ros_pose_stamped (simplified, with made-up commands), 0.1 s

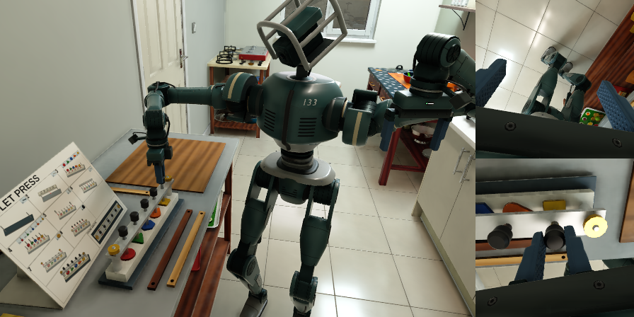R 364 -357 150, 0 1 -100, -91 -42 0, 24. L 336 351 424, 0 0 -100, 50 -86 0, 110. Base. Camera 1129 290 740, -80 -38 -47, -44 90 3
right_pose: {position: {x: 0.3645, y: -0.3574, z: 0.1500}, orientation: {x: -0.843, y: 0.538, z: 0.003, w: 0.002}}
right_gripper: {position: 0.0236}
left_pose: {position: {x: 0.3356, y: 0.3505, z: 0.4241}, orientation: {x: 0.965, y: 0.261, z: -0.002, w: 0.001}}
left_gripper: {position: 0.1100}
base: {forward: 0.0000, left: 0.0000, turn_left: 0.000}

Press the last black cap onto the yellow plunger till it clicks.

right_pose: {position: {x: 0.3645, y: -0.3573, z: 0.1450}, orientation: {x: -0.843, y: 0.538, z: 0.003, w: 0.001}}
right_gripper: {position: 0.0003}
left_pose: {position: {x: 0.3356, y: 0.3507, z: 0.4242}, orientation: {x: 0.965, y: 0.261, z: -0.002, w: 0.001}}
base: {forward: 0.0002, left: 0.0001, turn_left: 0.000}
